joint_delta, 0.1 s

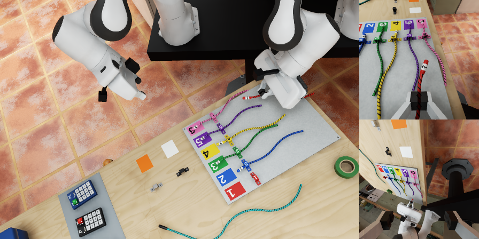R joints -5 -11 -6 141 39 56 22, 517 -363 1019, 10 53 -84, -82 -44 -38, 80. L joints 109 26 -64 140 128 33 54, 452 5 886, 35 -63 -70, -88 -48 0, 4. Camera 1003 -4 1793, -43 -24 -87, -13 97 -21

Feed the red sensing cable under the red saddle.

R500500500500500499500500 L568391416507461440477496
